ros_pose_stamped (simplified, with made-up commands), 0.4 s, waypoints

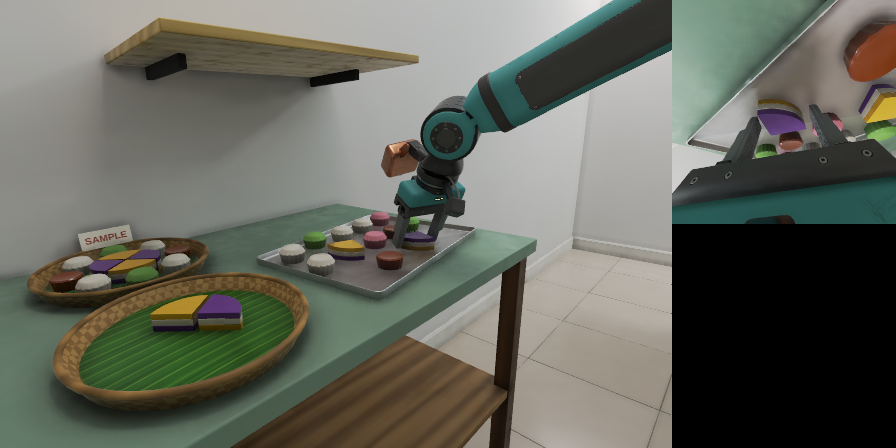R 610 107 25, 42 -10 -90, 24 97 0, 68. Camera 144 637 241, 78 -57 -25, -60 -80 -4
pose: {position: {x: 0.6097, y: 0.1073, z: 0.0255}, orientation: {x: 0.120, y: 0.968, z: -0.026, w: 0.218}}
gripper: {position: 0.0682}

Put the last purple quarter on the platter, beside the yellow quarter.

pose: {position: {x: 0.6105, y: 0.1075, z: 0.0249}, orientation: {x: 0.120, y: 0.967, z: -0.026, w: 0.222}}
gripper: {position: 0.0472}
